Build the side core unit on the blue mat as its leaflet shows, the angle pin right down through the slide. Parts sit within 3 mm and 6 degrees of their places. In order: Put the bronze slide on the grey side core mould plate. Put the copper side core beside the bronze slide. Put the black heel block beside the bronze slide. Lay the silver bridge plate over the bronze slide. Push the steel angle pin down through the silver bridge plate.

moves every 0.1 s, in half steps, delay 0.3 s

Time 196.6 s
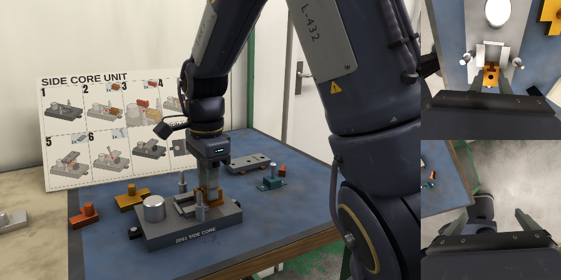C520 R628515416500600500597500523110e671464351 L497578384500600500459500591032e519466331

L491496495
L490496493
L490496493
L493496493
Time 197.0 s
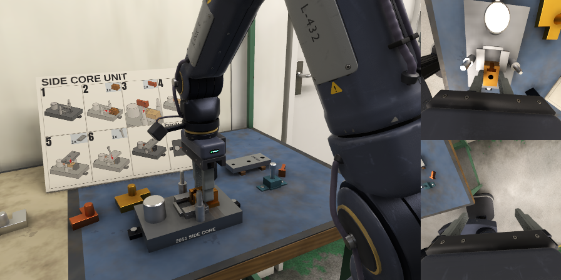C520 R628515416500600500597500523110e671464351 L495578383500600500459500591032e519466330

L493496493
L491496495
L491496495
L491496495
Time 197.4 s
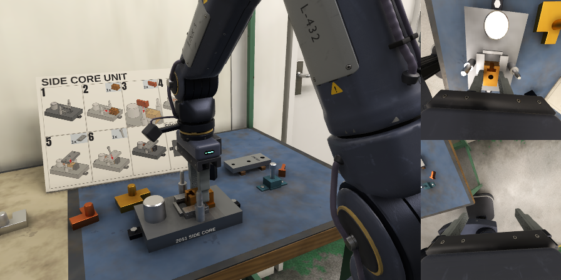C520 R628515416500600500597500523110e671464351 L493578382500600500459500591032e518466330

L490496493
L490496493
L491496495
L491496495
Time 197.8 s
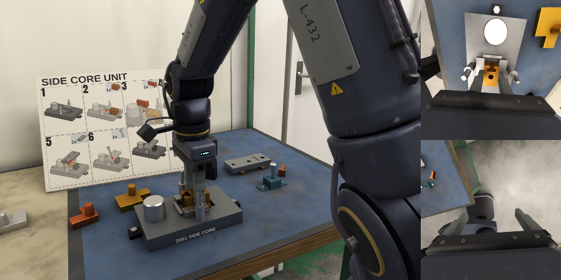C520 R628515416500600500597500523110e671464351 L491578381500600500459500591032e518466330

L494496495
hold
hold
L500500497499500501510
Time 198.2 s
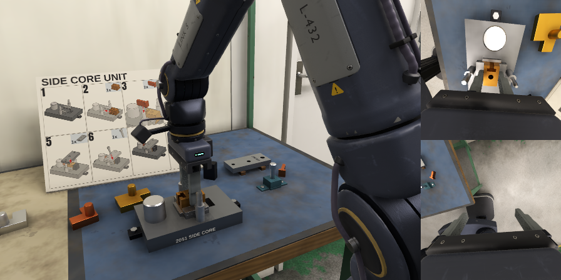C520 R628515416500600500597500523110e671464351 L489578380500600500459500591032e517467330

L500500497499500501509
hold
hold
hold
hold
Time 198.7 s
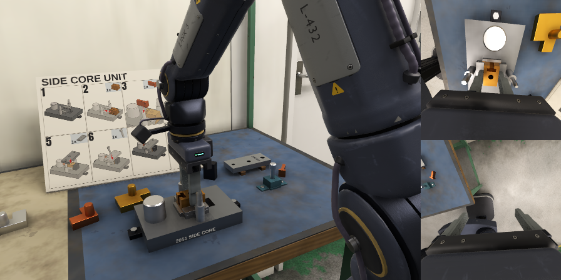C520 R629515416500600500597500523110e671464351 L489578380500600500459500591032e517467330

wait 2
L501482499
L501464499
L501442499
L503432500500502500483
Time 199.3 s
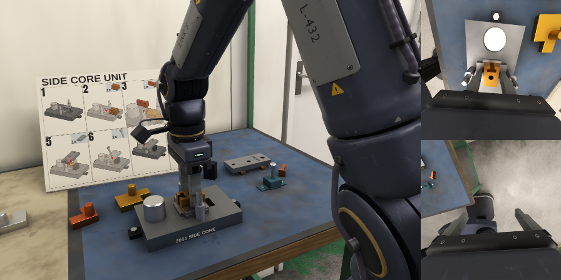C520 R628515416500600500597500523110e671464351 L488578380500600499459500591041e517467330

L512440508500512500500
L523456519500526500500
L538476530500542500500
L549488538500556500500
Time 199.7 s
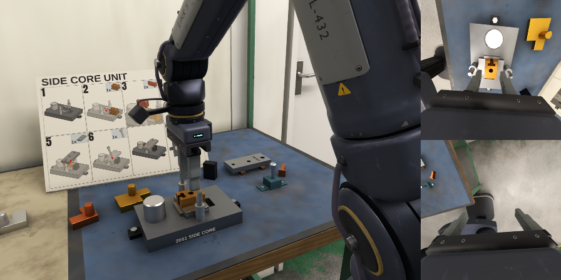C520 R628515416500600500597500523110e671464351 L489568380500600500459500591041e519465323

L554496542500562500500
L558498546500566500500
L558498546500566500500
L557498545501566499500
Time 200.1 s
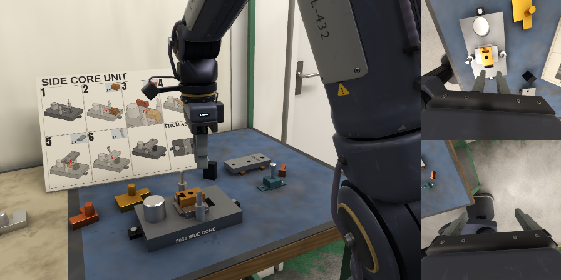C520 R628515416500600500597500523110e671464351 L496562386499600500487500599024e520464322

L557498545500566497500
L555500546500564500500
L555500546500564500500
L558498546501566499500
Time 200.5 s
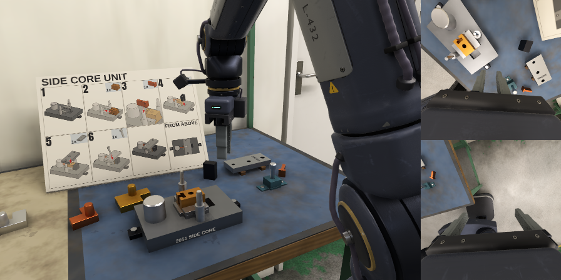C520 R629515416500600500597500523110e671464351 L508562396500600500535500594024e521465328

L557498545501564499500
L557498545500564500500
L557498545500566500500
L557500545500566500500
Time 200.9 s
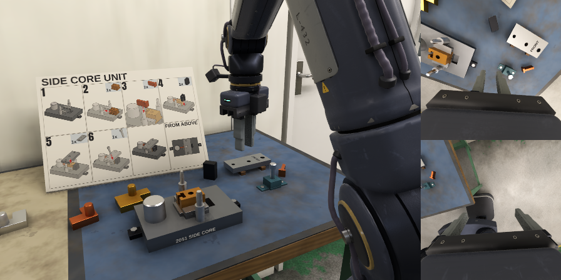C520 R629515416500600500597500523110e671464351 L520562406500600500575500566024e522467337

L557500545501566499500
L554500545501562499500
L547504538501554501500
L541512533501548501500
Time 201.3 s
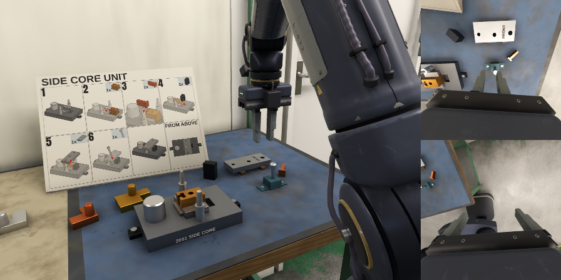C520 R629515416500600500597500523110e671464351 L532562416500600499597500523024e524470346

L535532527501540499500
L529550522501532499500
L519566515500522500500
L512570508500514500500
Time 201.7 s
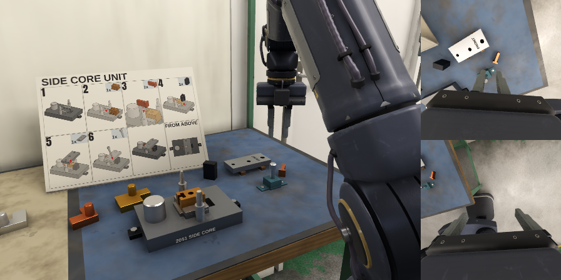C520 R629515416500600500597500523110e671464351 L541562424500600500599500486024e526474354

L506560503
L500538500503502500500
L500518497
L500504497
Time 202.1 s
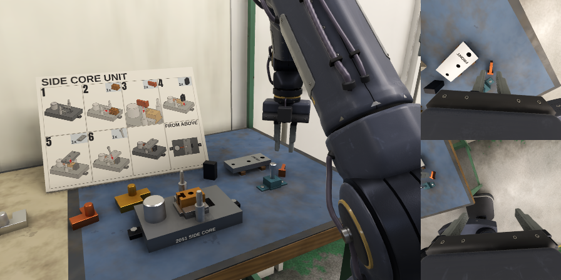C520 R629515416500600500597500523110e671464351 L547576429500600499593500464024e528479363

hold
hold
hold
L500508497
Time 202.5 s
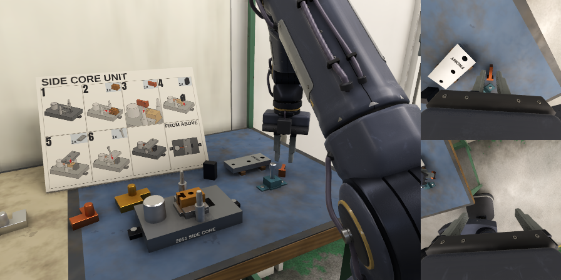C520 R629515416500600500597500523110e671464351 L547581429500600500593500463024e528481365

L501518499
L500522497
L499518499
L499516499
L500516497500500500476
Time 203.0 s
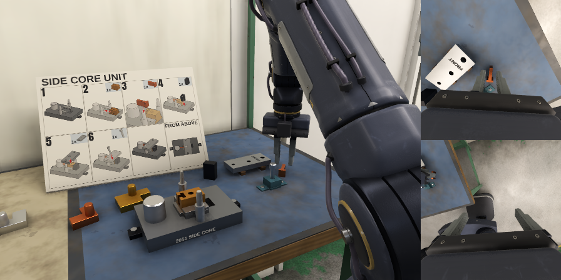C520 R629515416500600500597500523110e671464351 L547584429500600500593500463024e528482366

L500512497
L500506497
hold
hold
